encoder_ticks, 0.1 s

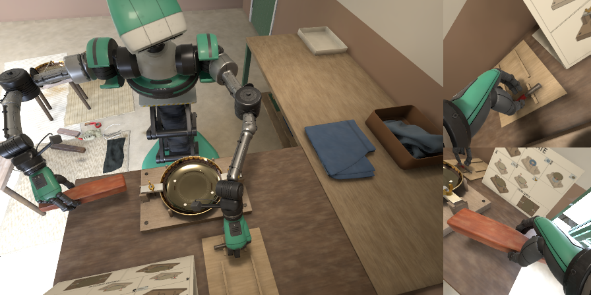R joints 99 76 -81 102 97 -54 10, 575 -288 85, -8 24 -97, 95 31 0, 42, tips 15 19 124, 23 77 125, 6 75 125, -10 43 56, -22 41 51. L joints 103 26 -95 50 71 -57 35, 763 216 12, -7 5 -100, -99 -8 6, 20, tips 15 -30 124, 23 -65 125, 6 -64 125, -10 -41 66, -21 -39 59. Torso joints 140. Base. Camera 955 142 796, -60 9 -80, 12 99 2
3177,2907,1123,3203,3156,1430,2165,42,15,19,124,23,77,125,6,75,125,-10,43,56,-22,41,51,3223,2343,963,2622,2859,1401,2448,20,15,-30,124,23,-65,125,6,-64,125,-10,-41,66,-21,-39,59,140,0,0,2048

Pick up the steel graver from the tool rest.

3176,2907,1124,3201,3160,1429,2162,28,19,52,113,22,59,121,6,58,120,-10,44,55,-21,41,52,3215,2343,965,2619,2857,1409,2446,25,15,-27,124,24,-66,125,6,-67,125,-10,-41,66,-21,-39,59,140,0,0,2048
